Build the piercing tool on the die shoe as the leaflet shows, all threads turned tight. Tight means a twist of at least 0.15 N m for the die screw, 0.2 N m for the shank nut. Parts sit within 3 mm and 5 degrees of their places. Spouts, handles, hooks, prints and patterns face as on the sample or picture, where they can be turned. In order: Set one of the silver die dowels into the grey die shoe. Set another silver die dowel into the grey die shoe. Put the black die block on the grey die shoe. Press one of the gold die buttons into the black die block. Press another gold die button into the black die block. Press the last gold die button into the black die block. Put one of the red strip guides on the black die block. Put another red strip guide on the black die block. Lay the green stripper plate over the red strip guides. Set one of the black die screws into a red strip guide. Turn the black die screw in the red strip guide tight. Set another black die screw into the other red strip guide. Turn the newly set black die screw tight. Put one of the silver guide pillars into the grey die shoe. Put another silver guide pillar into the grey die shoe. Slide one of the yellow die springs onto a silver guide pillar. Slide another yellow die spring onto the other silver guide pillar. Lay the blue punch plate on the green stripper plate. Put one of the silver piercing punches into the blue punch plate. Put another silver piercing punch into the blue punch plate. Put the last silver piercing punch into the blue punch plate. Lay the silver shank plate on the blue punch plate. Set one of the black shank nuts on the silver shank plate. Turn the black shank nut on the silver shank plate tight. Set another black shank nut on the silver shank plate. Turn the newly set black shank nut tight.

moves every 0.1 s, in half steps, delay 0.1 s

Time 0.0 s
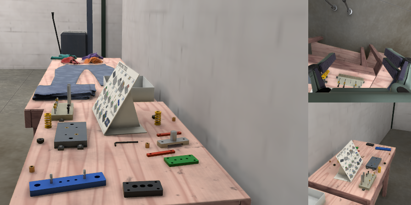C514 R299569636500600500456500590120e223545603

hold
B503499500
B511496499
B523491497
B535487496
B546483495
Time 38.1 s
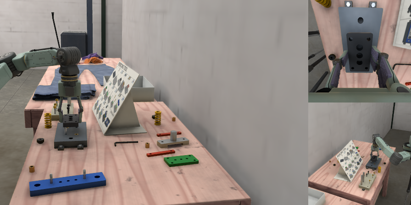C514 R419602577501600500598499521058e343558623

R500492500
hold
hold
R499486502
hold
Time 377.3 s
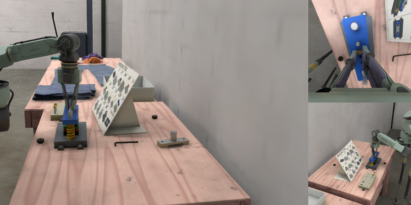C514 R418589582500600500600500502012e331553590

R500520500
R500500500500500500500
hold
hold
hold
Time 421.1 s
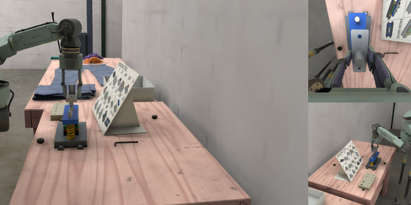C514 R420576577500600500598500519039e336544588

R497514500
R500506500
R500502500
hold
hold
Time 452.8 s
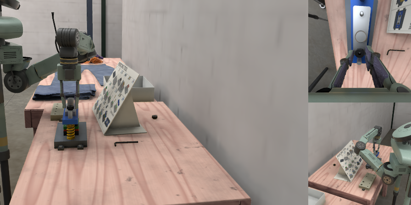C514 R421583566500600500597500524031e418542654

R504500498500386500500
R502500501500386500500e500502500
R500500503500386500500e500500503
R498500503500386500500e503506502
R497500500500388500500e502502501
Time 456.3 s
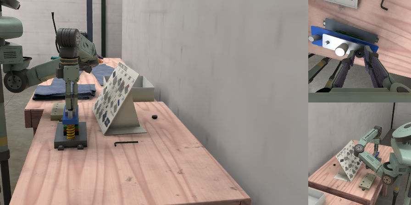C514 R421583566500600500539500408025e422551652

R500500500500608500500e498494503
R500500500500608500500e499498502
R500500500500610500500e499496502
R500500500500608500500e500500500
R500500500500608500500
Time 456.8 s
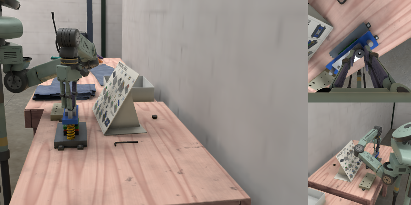C514 R421584566500600500445500417025e422551652

R500500500500606500500e506518492
R500500500500596500500e499494502
R500500500500578500500e497488505
R500500500500544500500
hold
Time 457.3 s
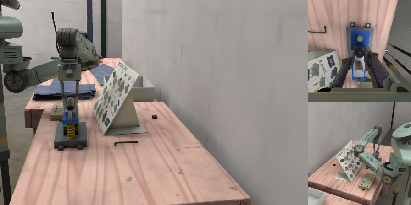C514 R421584566500600500402500482025e422552652

hold
hold
R500500500500496500510
R500500500500490500506
R500500500500468500500
R500500500500442500500e495484504
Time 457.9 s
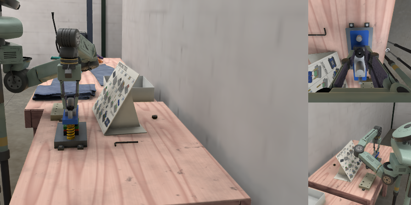C514 R421584566500600500402500482029e422552652

R500500500500416500500
R500500500500398500500e490472507
R500500500500386500500
R499498502500386500500e486466510
R499498502500388500500e485464511
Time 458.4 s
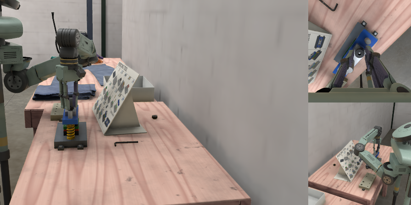C514 R421584566500600500441500419031e420547653

R500500500500386500500e491480506
R500500500500388500500
R501502498500386500500e503506500
R500498500500386500500
R500500500500388500500e499500502
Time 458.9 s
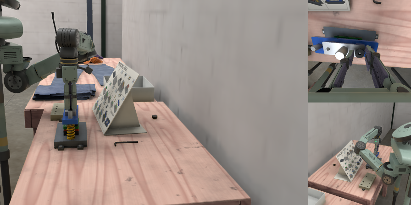C514 R421584566500600500537500407031e418542654

R500500500500384500500e502504501
R500500500500386500500
R500500500500384500500e501502498
R500500500500386500500
R500500497500388500500e502506497
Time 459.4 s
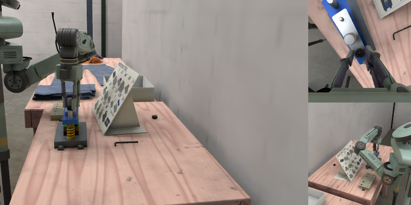C514 R421583566500600500599500483031e418542654

R502498497500386500500
R502500497500384500500e502504494
R504500498500388500500
R502500501500386500500e499498502
R500498503500384500500e502502501
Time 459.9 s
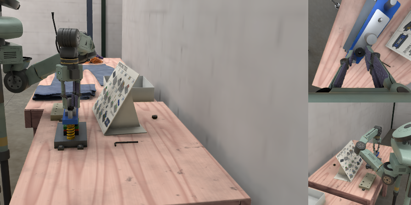C514 R421583566500600500574500567031e418542654

R498500503500386500500
R497500500500386500500e503506500
R496500499500388500500
R497500498500388500500e502504497
R498500499500388500500
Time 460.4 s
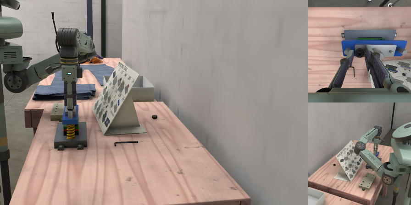C514 R421583566500600500481500598031e418542654

R500500500500390500491
R502500501500402500500
R503498502500422500500
R503500502500466500500
R502500501500512500500
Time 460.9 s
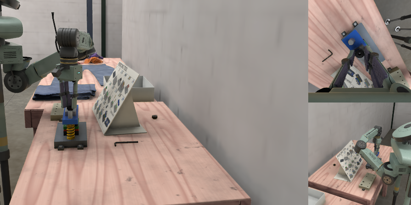C514 R421583566500600500408500538026e417539655

R500500500500558500500
R500500500500590500495e511524495
R500500500500606500500
R500500500500610500500
R500500500500612500500e513530492
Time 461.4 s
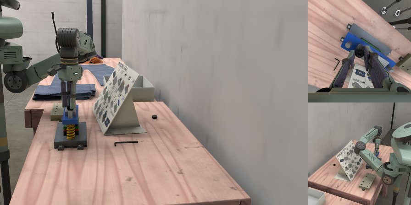C514 R421583566500600500438500578025e419543654

R500500500500610500500
R500500500500608500500
R500500500500610500500e510526493
R500500500500610500500e505514496
R500500500500608500500e499496502
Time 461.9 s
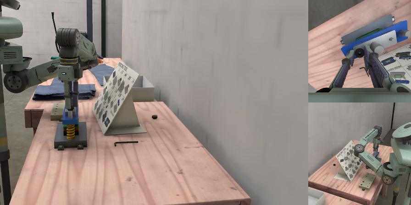C514 R421583566500600500531500595025e422551652

R500500500500610500500e500500500
R500500500500608500500e502506497
R500500500500610500500e499498502
R500500500500610500500e500500500
R500500500500608500500e499496502
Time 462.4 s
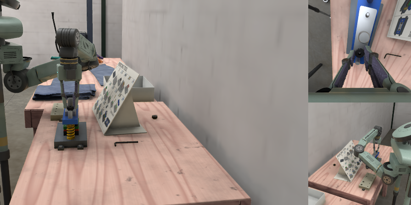C514 R421583566500600500596500527025e422552652

R500500500500608500500e499496502
R500500500500608500500e501504498
R500500500500610500500e500500500
R500500500500610500500e499496502
R500500500500610500500
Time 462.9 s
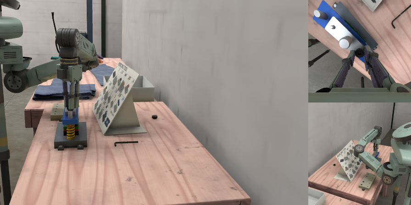C514 R421583566500600500577500437025e422552652

R500500500500610500500e499496502
R500500500500608500500e499494502
R500500500500610500500e501504498
R500500500500610500500e500500500
R500500500500612500500e500498497
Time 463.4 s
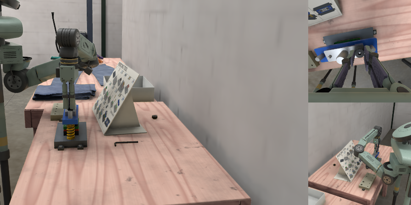C514 R421584566500600500492500400025e422552652

R500500500500612500500e501502498
R500500500500610500500e498496499
R500500500500606500500e498496499
R500500500500594500500
R500500500500576500500
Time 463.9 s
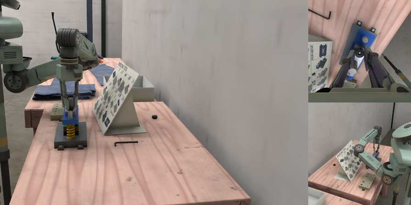C514 R421584566500600500413500451025e422551652

R500500500500544500500
R500500500500518500500
hold
hold
R500500500500496500510
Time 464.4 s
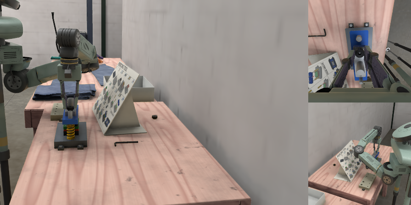C514 R421584566500600500401500485025e423554651

R500500500500488500506
R500500500500468500500e497486505
R500500500500444500500
R500500500500416500500e493476507
R500500500500400500500
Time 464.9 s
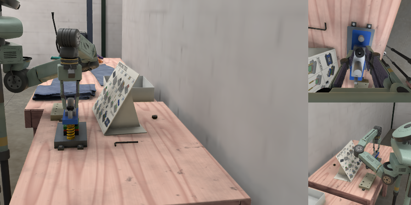C514 R421584566500600500407500463031e422552652

R500500500500388500500e489470509
R499500502500388500500
R499500502500388500500e486466510
R500500500500386500500
R500498500500386500500
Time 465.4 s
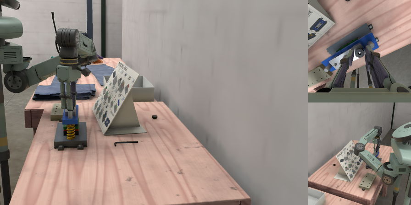C514 R421584566500600500476500403031e420545654

R500498500500386500500e496492502
R500500500500388500500e503506500
R500500500500386500500
R500500500500386500500e499498502
R500500500500388500500e503504500
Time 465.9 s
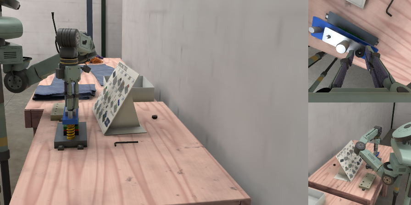C514 R421584566500600500570500428031e418543654

R500502500500388500500
R501502498500388500500e501502498
R500500497500388500500
R501498496500388500500e500502497
R504498498500388500500e500500497
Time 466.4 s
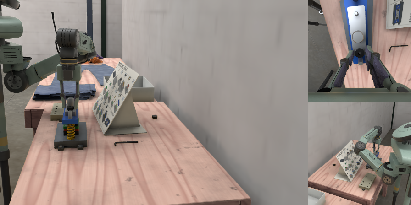C514 R421584566500600500598500521031e418542654

R504500498500386500500e502508497
R503500500500386500500e502504501
R499500502500388500500
R498500503500388500500e501500506
R496500502500386500500
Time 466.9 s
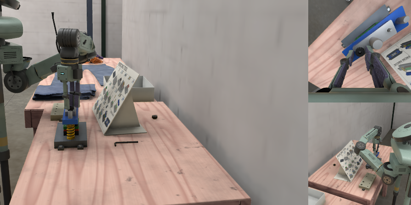C514 R422584566500600500535500594031e418542654

R497500500500390500500e503504500
R498500499500388500500
R498500499500388500500e504508498
R500500500500390500500
R500500500500402500500
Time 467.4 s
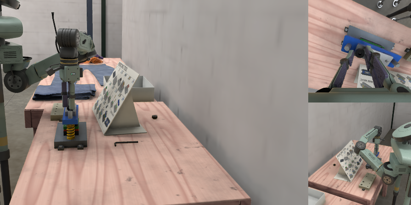C514 R421584566500600500439500580031e419542654

R502500501500422500491
R500504503500454500500
R502510501
R502508501500510500500
R500506500500530500500
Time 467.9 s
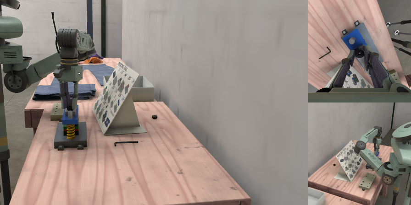C514 R421584566500600500406500535026e418540655

R500506500500564500495
R500506500500594500500e512528494
R500506500502608501500
R500506500502610501500
R500506500500612500500e513532492
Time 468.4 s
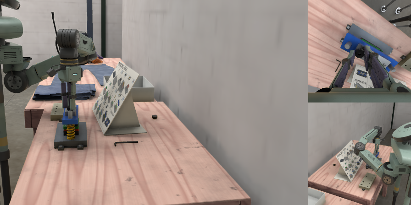C514 R421584566500600500442500581025e420546654

R500506500500612500500
R500506500500612500500
R500506500500612500500e504510498
R500506500500614500500e499496502
R500506500500612500500
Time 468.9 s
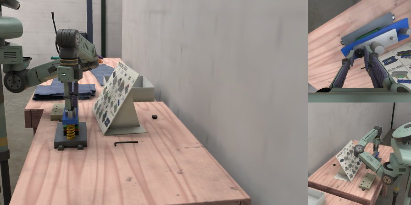C514 R421584566500600500535500594025e422552652

R500506500500614500500e501504498
R500506500500614500500e499496502
R500506500500612500500
R500506500501612498500e500498500
R500506500500598500500e498492503
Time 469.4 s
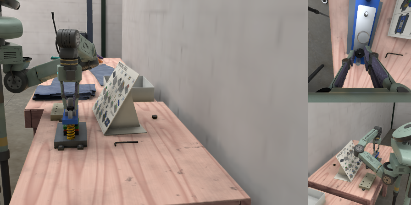C514 R421584566500600500597500524025e422552652

R500506500500578500500
R500506500500548500500
hold
hold
hold
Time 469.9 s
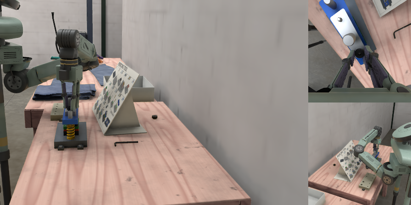C514 R421584566500600500595500469025e422552652

R500500500500500500500
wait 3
R500502500500498500510
R500504500500492500506
R500504500500470500500
R500502500500444500500
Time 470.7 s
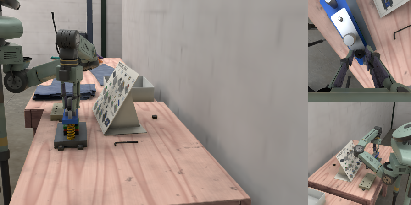C514 R421585566500600500596500473031e422552652

R501500498500416500500e492476504
R502500497500398500500
R502500497500388500500e488468504
R502502497500386500500
R503500500500388500500e485468507
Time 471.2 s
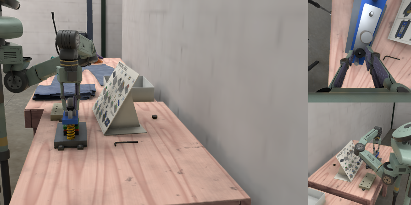C514 R421585566500600500585500552031e420547653

R502498501500386500500e491482506
R500498503500388500500
R498500503500386500500e503506502
R496500502500384500500
R496502499500390500500e499498502
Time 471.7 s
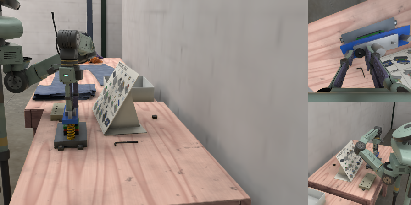C514 R421585566500600501500499600031e419543654

R500500500500404500500e503506500
R500500500500424500500
R502500501500454500500
R500500500500482500500
R500500500
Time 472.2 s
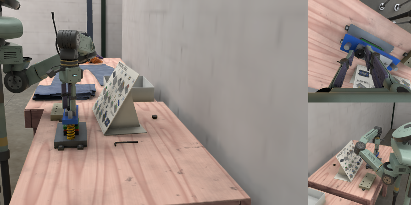C514 R421585566500600500439500579031e419543654

R500500500500500500487
R500500500
hold
hold
hold
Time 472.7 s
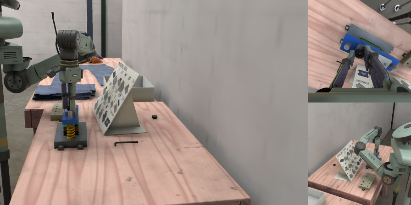C514 R421585566500600500438500579025e419543654

hold
R500500500500500500490
hold
hold
hold
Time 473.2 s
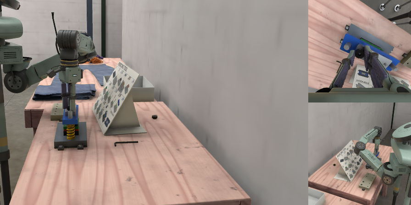C514 R421585566500600500438499579025e419543654

hold
hold
R500500500500528500500
R500500500500558500500
R500500500500586500500
R500500500500598500500
